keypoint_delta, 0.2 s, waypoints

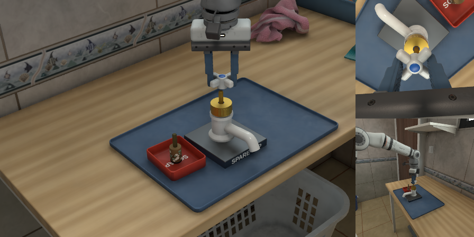R 58 543 976, 1 100 0, -99 1 11, 35. Camera 698, -3 54 84, 100 6 0

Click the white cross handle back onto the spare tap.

R497500498464500506534499497
